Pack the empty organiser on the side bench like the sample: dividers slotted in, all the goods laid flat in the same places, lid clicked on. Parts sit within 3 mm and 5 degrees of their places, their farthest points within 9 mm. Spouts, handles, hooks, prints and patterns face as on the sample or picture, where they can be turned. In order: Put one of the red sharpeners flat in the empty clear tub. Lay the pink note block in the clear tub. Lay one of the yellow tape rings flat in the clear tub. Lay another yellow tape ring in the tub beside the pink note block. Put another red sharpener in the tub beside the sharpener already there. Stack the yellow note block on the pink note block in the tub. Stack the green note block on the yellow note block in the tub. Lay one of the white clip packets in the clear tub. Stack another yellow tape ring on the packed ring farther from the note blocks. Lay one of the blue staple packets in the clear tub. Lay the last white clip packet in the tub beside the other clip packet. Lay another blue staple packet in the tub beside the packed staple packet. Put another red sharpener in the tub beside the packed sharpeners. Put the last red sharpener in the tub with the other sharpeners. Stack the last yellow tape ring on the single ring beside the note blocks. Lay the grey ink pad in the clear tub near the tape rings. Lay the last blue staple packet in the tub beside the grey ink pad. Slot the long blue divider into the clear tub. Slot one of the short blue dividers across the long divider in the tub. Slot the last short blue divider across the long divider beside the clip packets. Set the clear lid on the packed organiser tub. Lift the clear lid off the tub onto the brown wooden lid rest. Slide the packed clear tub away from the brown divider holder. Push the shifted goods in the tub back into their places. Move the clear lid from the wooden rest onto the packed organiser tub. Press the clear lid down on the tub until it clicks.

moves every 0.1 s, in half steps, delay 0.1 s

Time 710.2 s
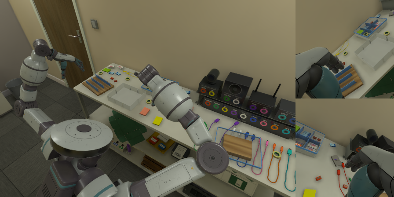C541 R515675452500600499574501567119t521486652i530630654m506630655e556662346 L362666519501600500426501433119t521514652i530370654m506370654e284703472

hold
R500498500 L500498500
R498490499e501504509 L498492499e506498508
R499480498e500506513 L499482498e508496515
R498474499e498498512 L499474498e507484511
R498470499e496490511 L498468499500500500500e506476508
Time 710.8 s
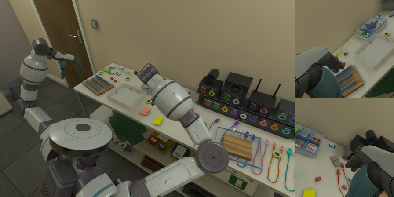C541 R514673452500600499574500567119t521486652i530630654m506630655e556662348 L362664519501600500425501433119t521514652i530370654m506370654e286703474

R498458499e495480509 L498460499e506468508
R499452498e494474506 L500454500e506462508
R501450498501500498500e491472508 L501448498e507458511
R500456500e492474506 L500454500e504460507
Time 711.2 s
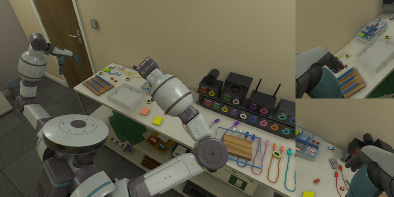C541 R514664452500600499574500567119t521486652i530630654m506630655e555659350 L362655519501600500425501433119t521514652i530370654m506370654e287696476

R500464500e493474504 L500464500e499466502
R500468500e495474503 L500470500e496468499
R500462500e494470500 L500462500e496462499
R500458500e492466500 L500456500e494456498
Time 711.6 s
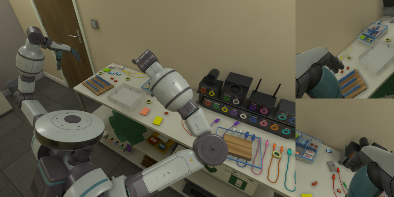C541 R514655452501600500574500567119t521486652i530630654m506630655e554653350 L362646519501600500425501433119t521514652i530370654m506370654e288688477

R500458500e492466500 L500458500e496458499
R502464501e494472500 L500464500e498466501
R502470501e496476501 L499468502e498470499
R500464500e494472500 L500464500e498466501
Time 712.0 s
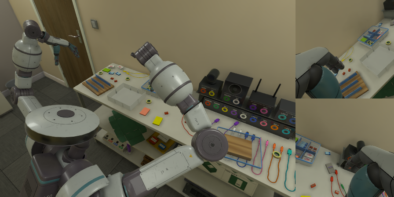C541 R514646452501600500574500567119t521486652i530630654m506630655e552646351 L361637519501600500426501433119t521514652i530370654m506370654e287679477

R498468499e494472500 L500468500e496468499
R500470500e496476501 L500470500e498472499
R502468501e495476503 L500468500501500498500e500470500
R501466502e495474503 L502466501e500468500
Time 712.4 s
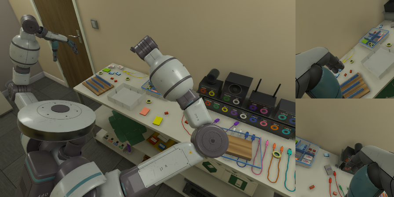C541 R514639452501600500574500567119t521486652i530630654m506630655e551640351 L361630519501600500426501433119t521514652i530370654m506370654e287672477

R500466500e495472503 L502466501e500466500
R498460499e493468502 L500460500e500460500
R500464500e496470501 L500464500e498464499
R500464500e495470503 L500464500e500462500
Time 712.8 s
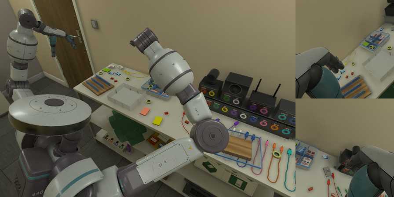C541 R514631452501600500574500567119t521486652i530630654m506630655e550634351 L362622519502600500426501433119t521514652i530370654m506370654e287664477

R500458500e495466503 L500458500e500458500
R500456500e493464502 L500456500e500454500
R500458500e495468503 L500458500e502458501
R500460500e494470505 L500460500e501460502
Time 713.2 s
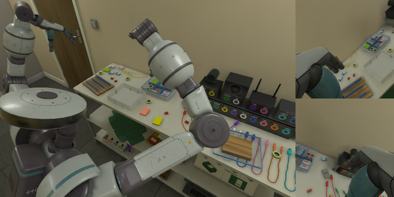C541 R514623452501600500574500567119t521486652i530630654m506630655e548627352 L362614519502600500426501433119t521514652i530370654m506370654e287655477

R502458501e495466503 L502456501e502458501
R502454501e493464502 L502456501e500454500
R500460500e495468503 L500460500e500458500
R498464499e495470503 L500464500e500462500
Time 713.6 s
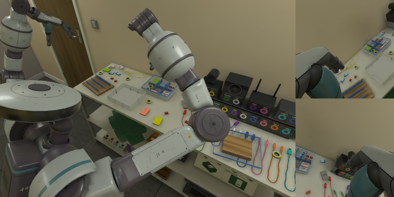C541 R514613452501600500574500567119t521486652i530630654m506630655e547620352 L362604519502600500426501433119t521514652i530370654m506370654e287646477

R500462500e495468503 L500460500e498460499
R500458500e493466504 L500458500e499456498
R500460500e493468504 L500460500e499458498
R500466500e493474504 L500464500e498462499
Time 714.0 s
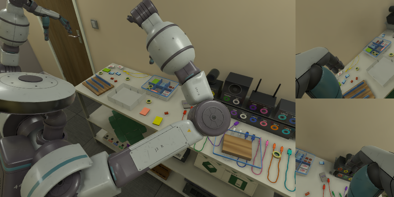C541 R514605452501600500574500567119t521486652i530630654m506630655e546613353 L362596519502600500426501433119t521514652i530370654m506370654e287637477

R502468501e495476503 L500468500e498466499
R502470501e495478503 L500470500e496468499
R500474500e493482502 L500472500e496468499
R500478500e494480500 L502476501e497472497
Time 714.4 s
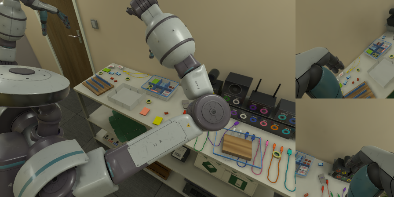C541 R514598452501600500574500567119t521486652i530630654m506630655e545608354 L362589519502600500426501433119t521514652i530370654m506370654e287630476

R501486502499500502500e495482496 L502484501500500500500e495478496
L501494502
R501500502 L503500503
L501504502499500502500
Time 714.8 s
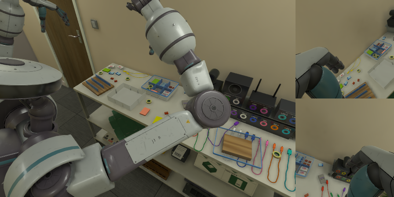C541 R514594452500600500574500567119t521486652i530630654m506630655e544604353 L362585519501600500426501433119t521514652i530370654m506370654e286625475

hold
hold
hold
Lm500501500
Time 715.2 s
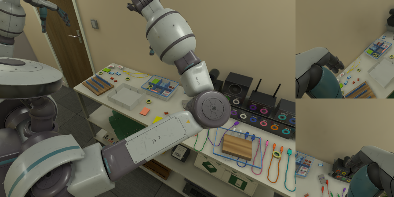C541 R515595452500600499574501567119t521486652i530630654m506630655e544605353 L362586520500600500426500433119t521514652i530370654m506370654e286625476

Li498500500m500515501
Li495500500m500553484
Li493500499m502570455
Li494500499m503555446
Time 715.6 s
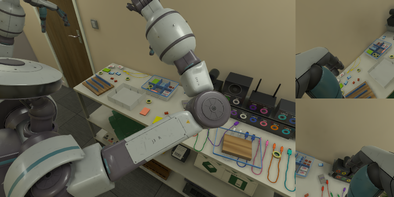C541 R515595452500600499574501567119t521486652i530630654m506630655e544605353 L362586519500600500426500433112t521514652i528371654m505391654e286625476

Lm502524459
hold
Lm500502492
Lm500500494
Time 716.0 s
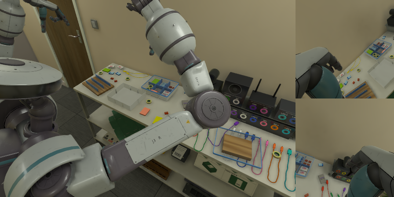C541 R515595452500600499574500567119t521486652i530630654m506630655e544605353 L362585519500600500426500433085t521514652i522371653m508445599e286625476

Rm500499500
Ri498500500m500485501
Ri495500500m500447484
Ri493500499m502430455
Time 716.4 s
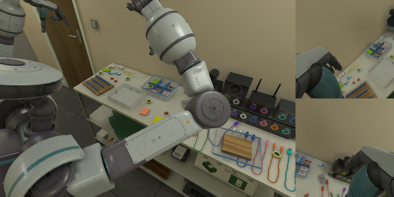C541 R515595452500600499574500567119t521486652i530630654m506627655e544605353 L362585519500600500426500433085t521514652i522371653m508445593e286625476

Ri494500499m503445446
Rm502476459
hold
Rm500498492
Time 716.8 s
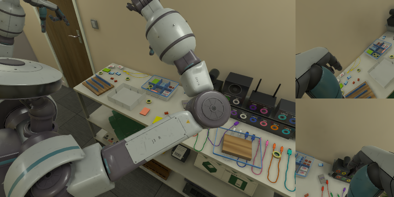C541 R515595452500600499574500567086t521486652i522629653m508556603e544605353 L362585519500600500426500433085t521514652i522371653m508445593e286625476

Rm500500494
hold
hold
hold
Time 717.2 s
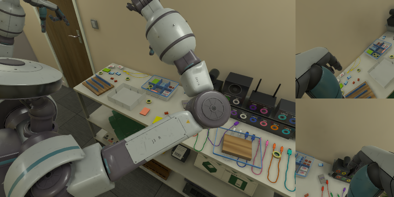C541 R515595452500600499574500567085t521486652i522629653m508555593e544605353 L362585519500600500426500433085t521514652i522371653m508445593e286625476

hold
R502506488t500501500i499493502e506490479
R506516473500498500500t500504501i499488502e515480450
R515528446500496500500t500507501i500486501e527476412
R522544423500492500500t500510501i500488500e534476376
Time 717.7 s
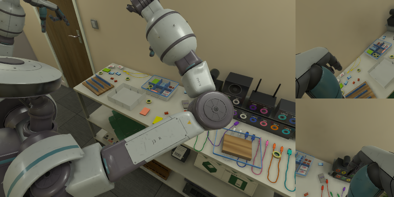C541 R515596450500600499574500567081t522488652i521623654m508555593e545603348 L362585520501600500426500433085t521514652i522371653m508445593e286625475

R528554402500490500500t500511501i500490500e534482349
R530558390502490501500t500511500e528508348
R529562385501490502500t500511500i500494500e524540355
R528566387499488502500t500511500i500495500
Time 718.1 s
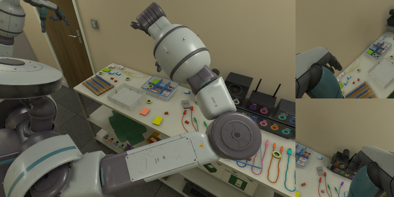C541 R520608431501600499569500572061t522500653i521609654m508555593e552601319 L362585519501600500426500433085t521514652i522371653m508445593e286625475

R530570388498488501500t499501500i500497500
R530564388499490502500t500509500i501488500m501500498
R531566386499490502500t500501500i500498500m501500500
R529566385498490501500t500503500m500500501e469540342
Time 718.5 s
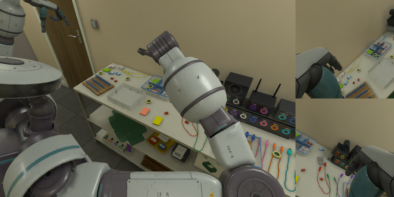C541 R526622407501600500563500577050t521508653i522603655m508555592e553613289 L362585520501600500426500433085t521514652i522371653m508445593e286625475

R531564386498490499500t500501500
R530564388500490500500
R530566388499490502500i500501500
R530566388499490502500
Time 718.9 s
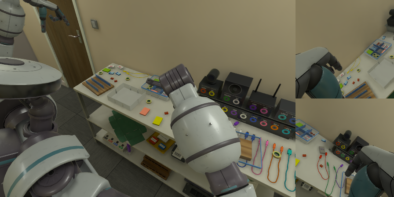C541 R532636382501600500557499582046t521512653i521602654m508555593e544621255 L362585519501600500426500433085t521514652i522371653m508445593e286625475

R528566387500488500500
R528566387500488500500
R528566387500490500500
R528566387498490499500e379480391
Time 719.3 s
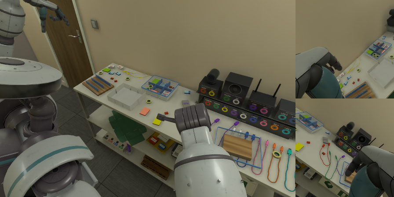C541 R539651358501600500550500587046t521513653i521603654m508555593e522622223 L362585519501600500426500433085t521514652i522371653m508445593e286625475

R530566388498490499500
R530564388500490500500
R529568385499490502500
R531566386500490500500e402486451
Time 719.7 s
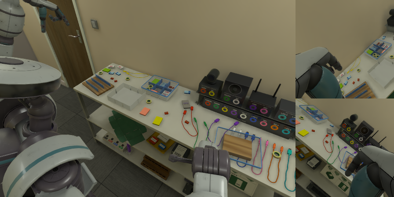C541 R544665334501600500543500590046t521513653i521603654m508555593e496617203 L362585519501600500426500433085t521514652i522371653m508445593e286625475

R530566388498490499500
R530564390498490499500
R527558399498490499500
R523550413498492499500
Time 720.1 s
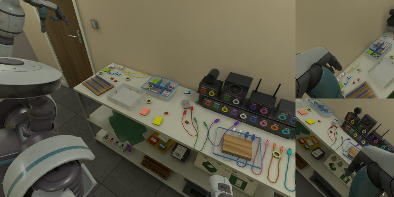C541 R551679310501600500536499593046t521513653i521603654m508555593e477614194 L362585519501600500426500433085t521514652i522371653m508445593e286625475

R514536440498494501500
R509522463
R505510485498498499500
hold
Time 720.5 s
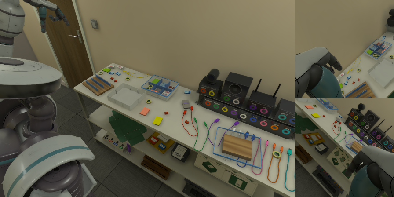C541 R554687296500600500531500595046t521513653i521603654m508555593e470614192 L362585519501600500426500433085t521514652i522371653m508445593e286625475

R499500502500500500500
hold
hold
B505504505
B513511512
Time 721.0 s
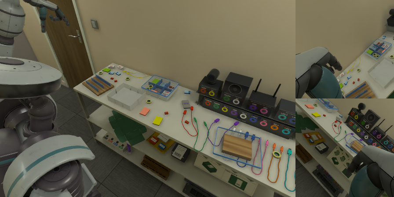C541 R554688295501600500531500595046t521513653i521603654m508555593e470614192 L362585519500600500426500433085t521514652i522371653m508445593e286625475

B521519521
B528525528
B534530533
B537534536
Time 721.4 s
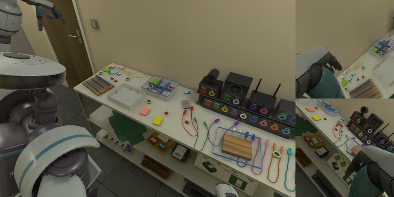C541 R558688315500600501526499597046t521513653i521603654m508555593e479614207 L353585527500600501430501429085t521514652i522371653m508445593e279625480

B538535537
B536533536
B532529533
B526524527
